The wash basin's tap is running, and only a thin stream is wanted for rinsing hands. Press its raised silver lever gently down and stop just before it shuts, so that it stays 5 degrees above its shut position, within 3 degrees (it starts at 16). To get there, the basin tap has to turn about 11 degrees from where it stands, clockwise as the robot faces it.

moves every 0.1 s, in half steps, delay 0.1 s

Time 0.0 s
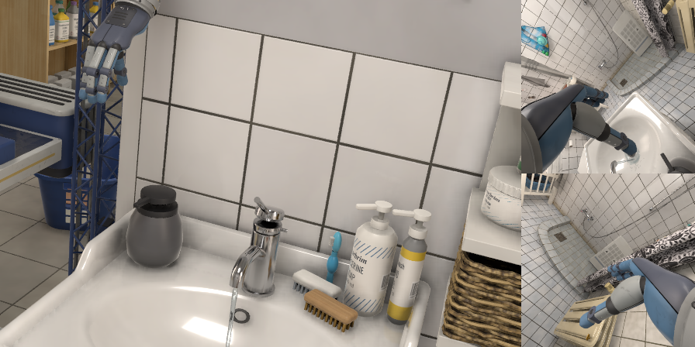C521 R324580468500600500467500405080t513490603i518589604m503590605r489590602e306500564 L453573503500600500532500595081t513510603i518411604m503411605r489410602e393500555

R501498502 L501498502
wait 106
L515506505499490498500t500493501i500508501m500508500r500508500
L530514506500478496500t500489501i500512501m500512500r500512500
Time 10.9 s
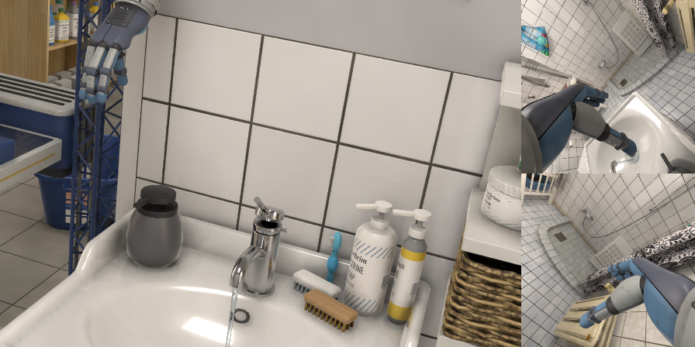C521 R324580468500600500467500405080t513490603i518589604m503590605r489590602e306500564 L453573503500600500532500595081t513510603i518411604m503411605r489410602e393500555

L550522507502464495500t500492501i500512501m500512500r500512500
L566528505502454493500t500495500i500504500m500505500r500505500
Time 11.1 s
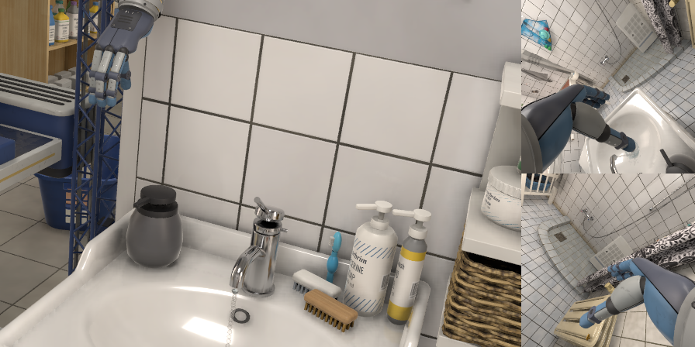C521 R324580468500600500467500405080t513490603i518589604m503590605r489590602e306500564 L456575503502600501525499597074t513505604i518418606m503417605r489417602e394501555

L575532506499448492500t500499500m499500500r500503500
L576534508499446492500t500487501i500505500m500503500
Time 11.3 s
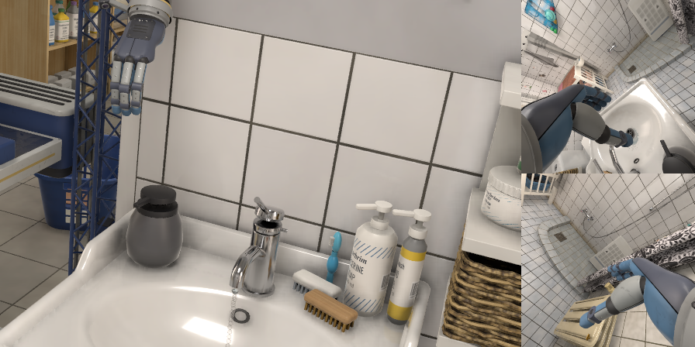C521 R324580468500600500467500405080t513490603i518589604m503590605r489590602e306500564 L463578504504600502508498600065t513501605i518423606m503423605r489422602e396501554

L574534509499446492500t500497500i500501500m500502500
L574532509498448490500t500485500i500507500m501505500r500501500
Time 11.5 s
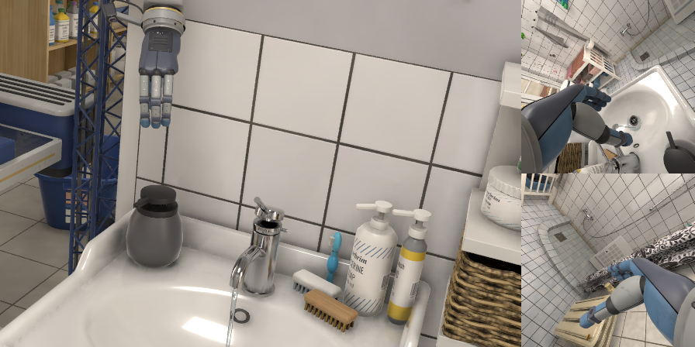C521 R324580468500600500467500405080t513490603i518589604m503590605r489590602e306500564 L471582504506600503488498599063t513498605i518424606m503422605r490423602e398502552

L576532510498448490500t500503499i500499500m500501500
L576534510496446491500
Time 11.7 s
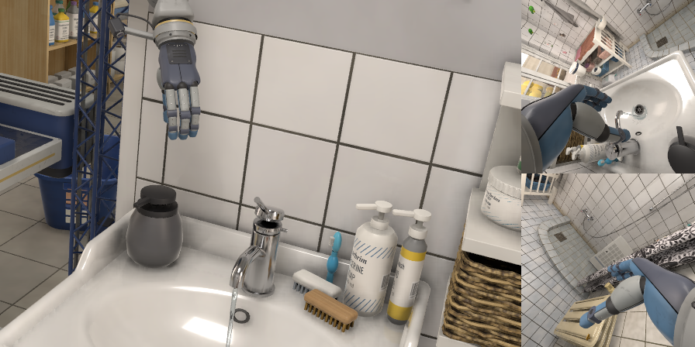C521 R324580468500600500467500405080t513490603i518589604m503590605r489590602e306500564 L480586505508600504468499595055t513493605i518426606m503425605r490423602e401503551

L576534510495446491500m500499500
L576534510495448491500m500499500
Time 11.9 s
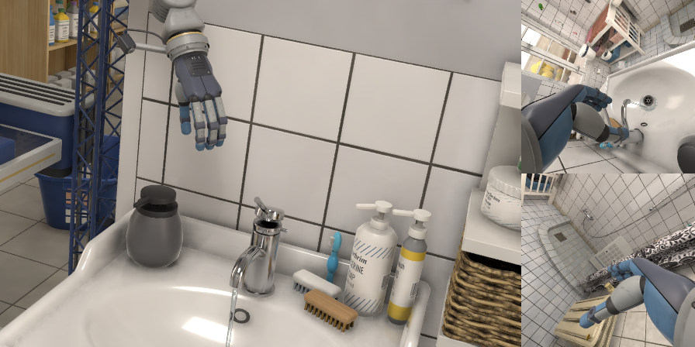C521 R324580468500600500467500405080t513490603i518589604m503590605r489590602e306500564 L488589507511599505450501586055t513493605i518426606m503425605r490424602e404505549

L576534510495450491500
L573532511495454493500
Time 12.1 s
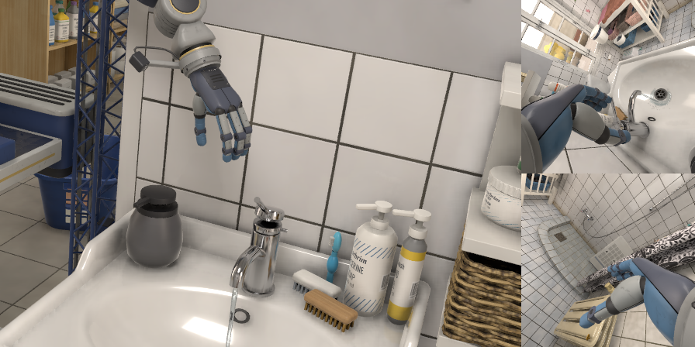C521 R324580468500600500467500405080t513490603i518589604m503590605r489590602e306500564 L497593508512599505434504575059t513496604i518425606m503425605r490424602e408507545

L555524509496464495500
L534516506498476494500
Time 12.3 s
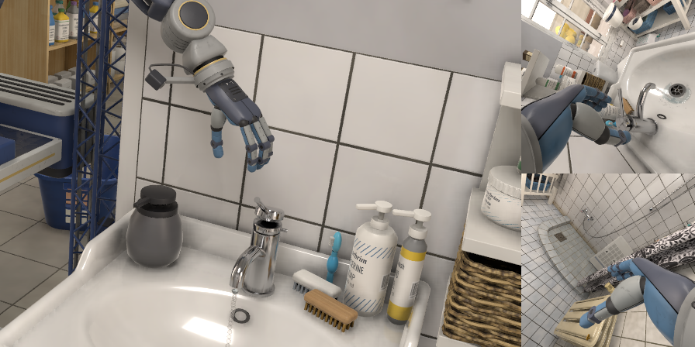C521 R324580468500600500467500405080t513490603i518589604m503590605r489590602e306500564 L505597509514599506421507561059t513496604i518425606m503425605r490424602e413510541

L517506504
hold
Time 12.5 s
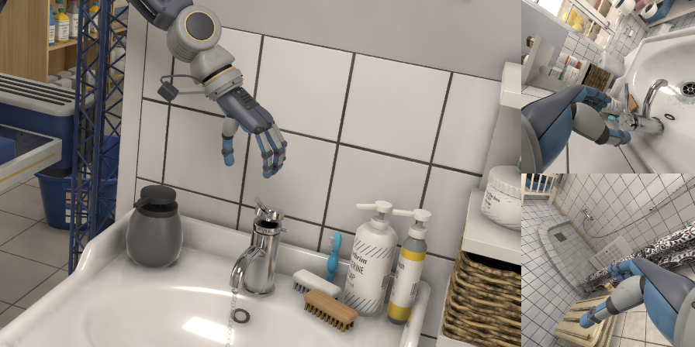C521 R324580468500600500467500405080t513490603i518589604m503590605r489590602e306500564 L509599509515599506416509553059t513496604i518425606m503425605r490424602e415512538

hold
L499498503
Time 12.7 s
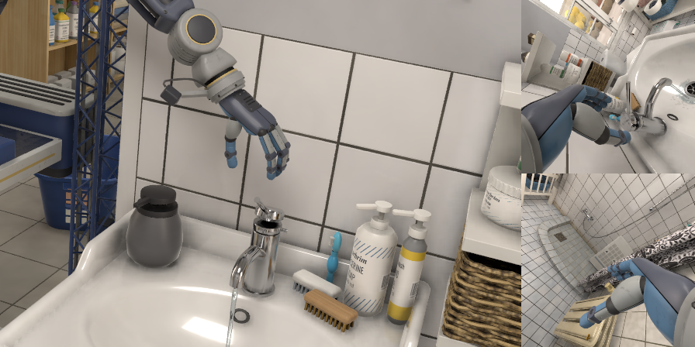C521 R324580468500600500467500405080t513490603i518589604m503590605r489590602e306500564 L510599509515599507416510553059t513496604i518425606m503425605r490424602e415512538

hold
hold
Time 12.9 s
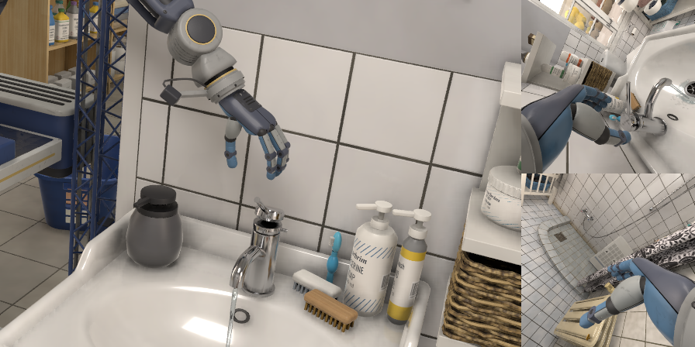C521 R324580468500600500467500405080t513490603i518589604m503590605r489590602e306500564 L510599509516599507416510553059t513496604i518425606m503425605r490424602e415512538

hold
L500496504
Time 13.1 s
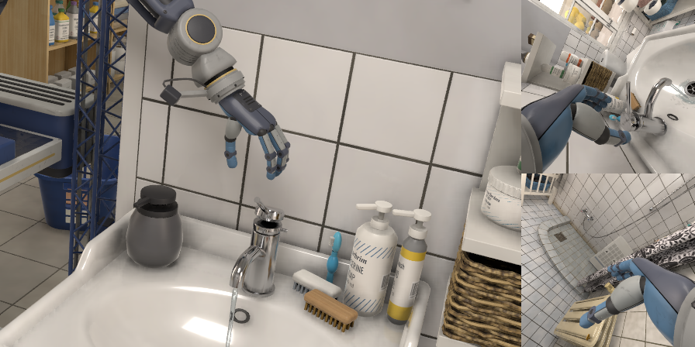C521 R324580468500600500467500405080t513490603i518589604m503590605r489590602e306500564 L510599509516599507416510553059t513496604i518425606m503425605r490424602e415512538

hold
hold
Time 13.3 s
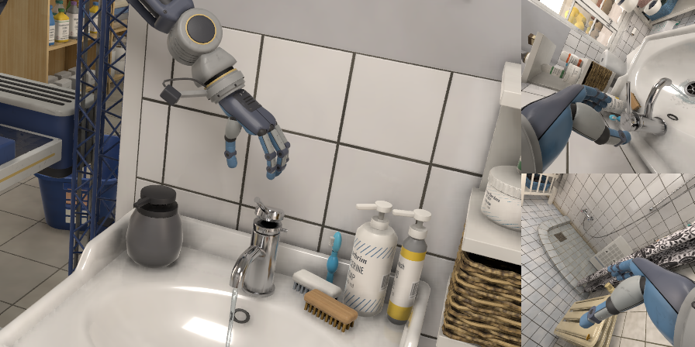C521 R324580468500600500467500405080t513490603i518589604m503590605r489590602e306500564 L510599510516599507416510553059t513496604i518425606m503425605r490424602e415512538

hold
hold
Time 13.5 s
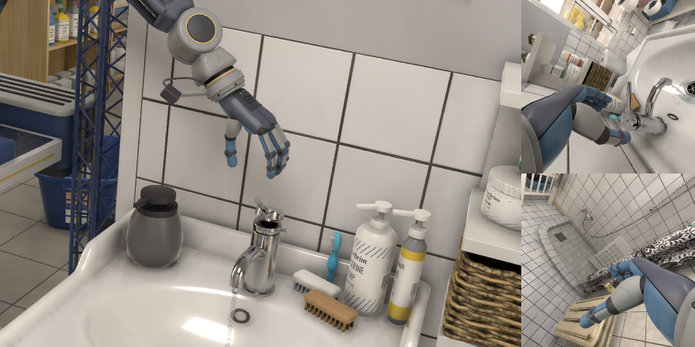C521 R324580468500600500467500405080t513490603i518589604m503590605r489590602e306500564 L510599510516599507416510553059t513496604i518425606m503425605r490424602e415512538

hold
hold
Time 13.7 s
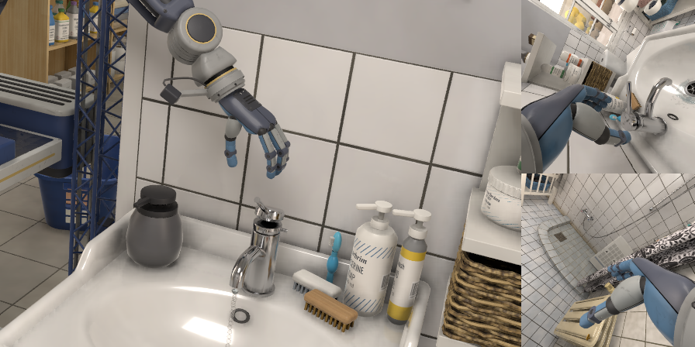C521 R324580468500600500467500405080t513490603i518589604m503590605r489590602e306500564 L510599510516599507416510553059t513496604i518425606m503425605r490424602e415512538

hold
hold
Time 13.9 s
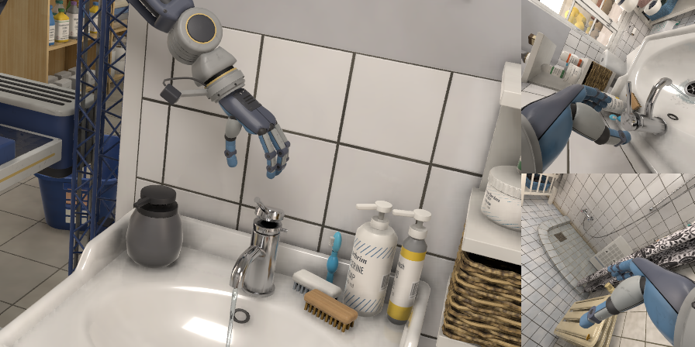C521 R324580468500600500467500405080t513490603i518589604m503590605r489590602e306500564 L510599510516599507416510553059t513496604i518425606m503425605r490424602e415512538

hold
hold
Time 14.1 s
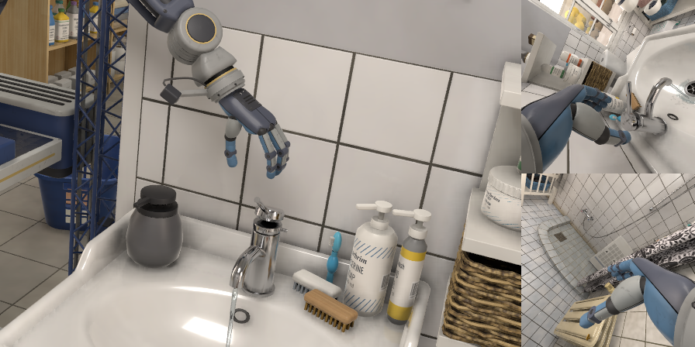C521 R324580468500600500467500405080t513490603i518589604m503590605r489590602e306500564 L510599510516599507416510553059t513496604i518425606m503425605r490424602e415512538

hold
hold
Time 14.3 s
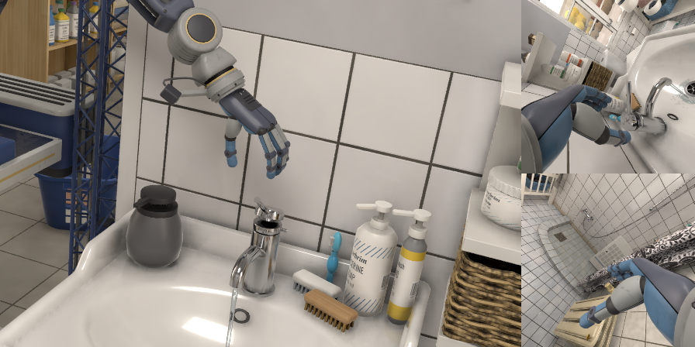C521 R324580468500600500467500405080t513490603i518589604m503590605r489590602e306500564 L510599510516599507416510553059t513496604i518425606m503425605r490424602e415512538

hold
hold
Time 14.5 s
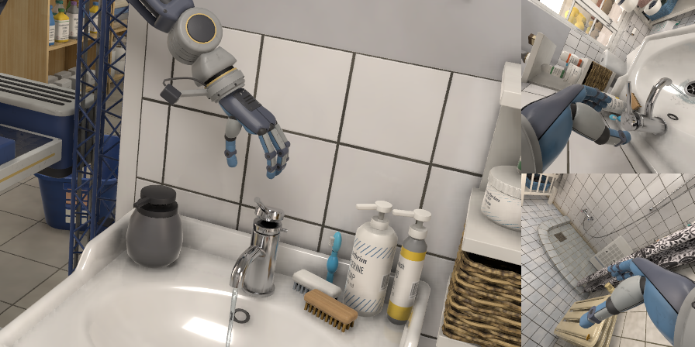C521 R324580468500600500467500405080t513490603i518589604m503590605r489590602e306500564 L510599510516599507416510553059t513496604i518425606m503425605r490424602e415512538

hold
hold
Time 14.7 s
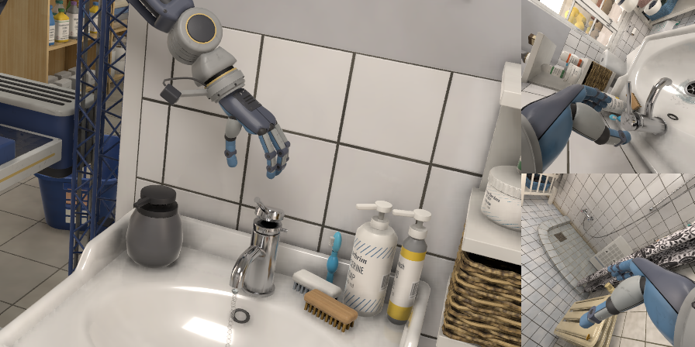C521 R324580468500600500467500405080t513490603i518589604m503590605r489590602e306500564 L510599510516599507416510553059t513496604i518425606m503425605r490424602e415512538

hold
hold
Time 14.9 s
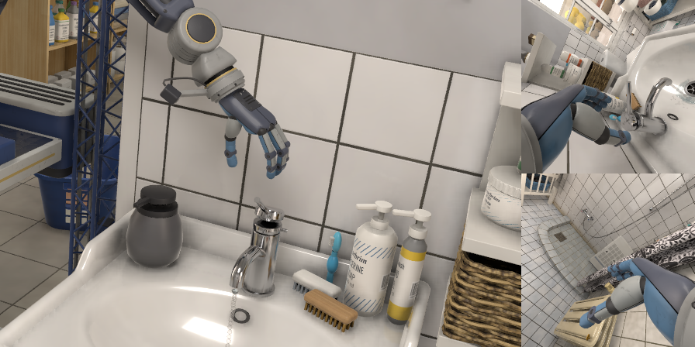C521 R324580468500600500467500405080t513490603i518589604m503590605r489590602e306500564 L510599510516599507416510553059t513496604i518425606m503425605r490424602e415512538

hold
hold
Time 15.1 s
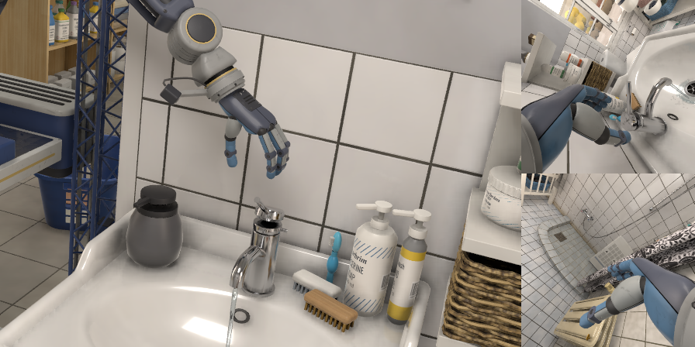C521 R324580468500600500467500405080t513490603i518589604m503590605r489590602e306500564 L510599510516599507416510553059t513496604i518425606m503425605r490424602e415512538

hold
hold
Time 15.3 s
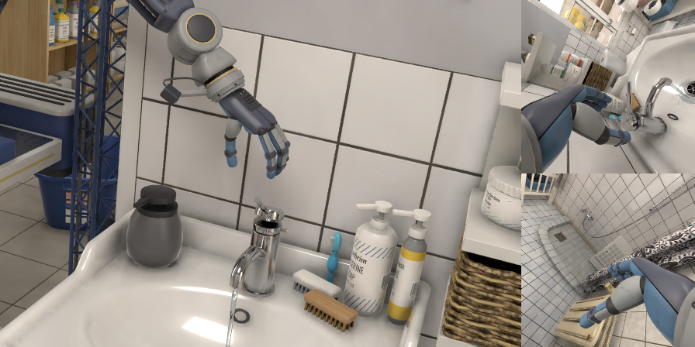C521 R324580468500600500467500405080t513490603i518589604m503590605r489590602e306500564 L510599510516599507416510553059t513496604i518425606m503425605r490424602e415512538

hold
hold
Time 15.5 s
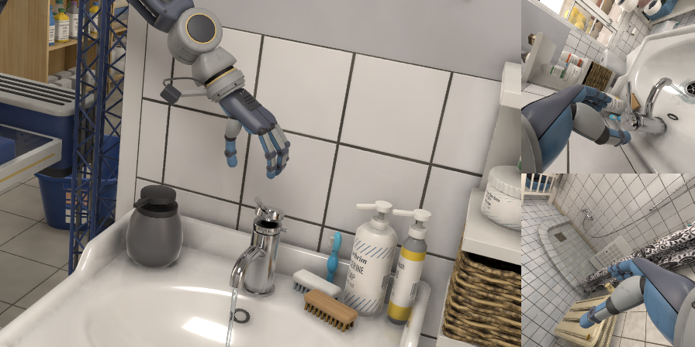C521 R324580468500600500467500405080t513490603i518589604m503590605r489590602e306500564 L510599510516599507416510553059t513496604i518425606m503425605r490424602e415512538

hold
hold
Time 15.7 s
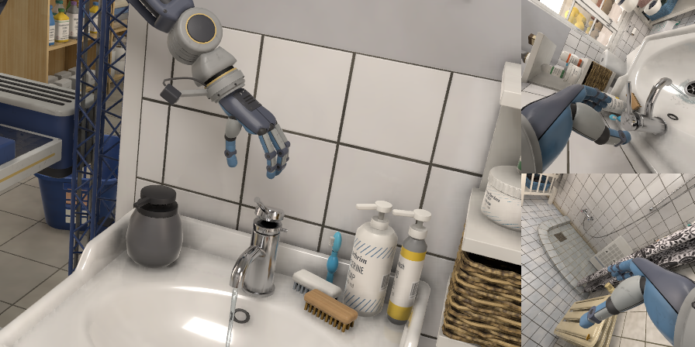C521 R324580468500600500467500405080t513490603i518589604m503590605r489590602e306500564 L510599510516599507416510553059t513496604i518425606m503425605r490424602e415512538

hold
hold
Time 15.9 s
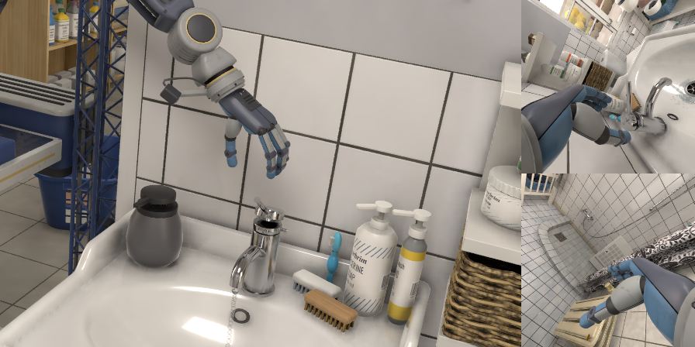C521 R324580468500600500467500405080t513490603i518589604m503590605r489590602e306500564 L510599510516599507416510553059t513496604i518425606m503425605r490424602e415512538

hold
hold
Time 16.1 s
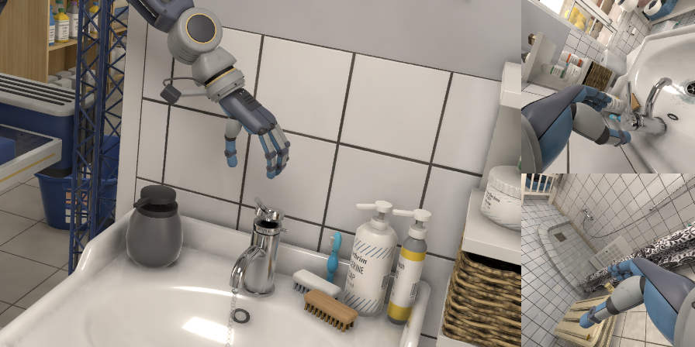C521 R324580468500600500467500405080t513490603i518589604m503590605r489590602e306500564 L510599510516599507416510553059t513496604i518425606m503425605r490424602e415512538

hold
hold
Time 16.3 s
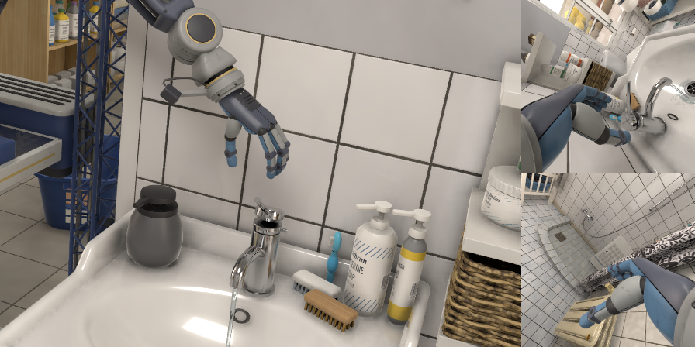C521 R324580468500600500467500405080t513490603i518589604m503590605r489590602e306500564 L510599510516599507416510553059t513496604i518425606m503425605r490424602e415512538

hold
hold
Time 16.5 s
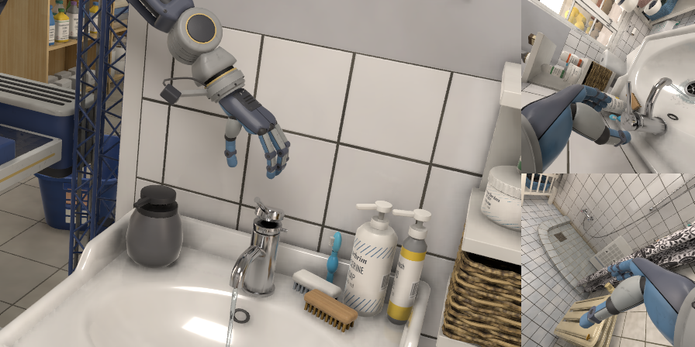C521 R324580468500600500467500405080t513490603i518589604m503590605r489590602e306500564 L510599510516599507416510553059t513496604i518425606m503425605r490424602e415512538

hold
hold
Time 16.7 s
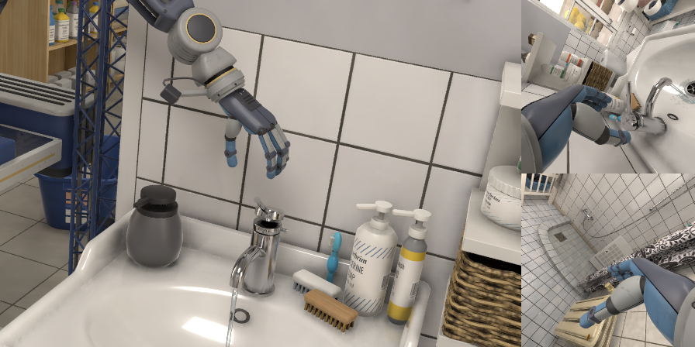C521 R324580468500600500467500405080t513490603i518589604m503590605r489590602e306500564 L510599510516599507416510553059t513496604i518425606m503425605r490424602e415512538

hold
hold
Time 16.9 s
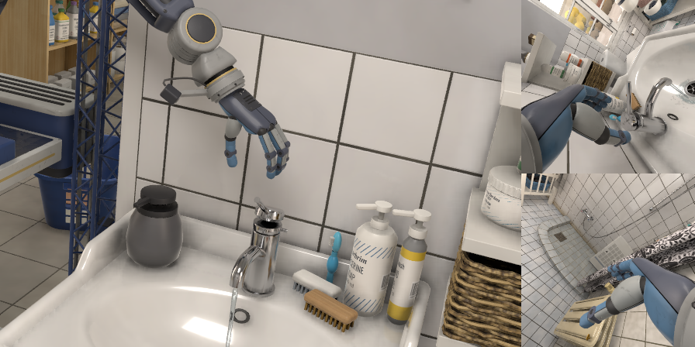C521 R324580468500600500467500405080t513490603i518589604m503590605r489590602e306500564 L510599510516599507416510553059t513496604i518425606m503425605r490424602e415512538

hold
hold
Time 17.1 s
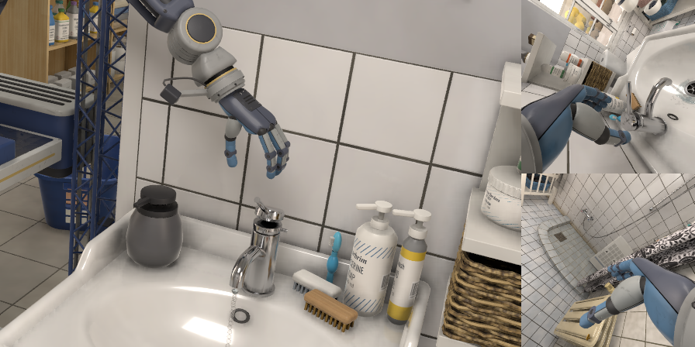C521 R324580468500600500467500405080t513490603i518589604m503590605r489590602e306500564 L510599510516599507416510553059t513496604i518425606m503425605r490424602e415512538

hold
hold
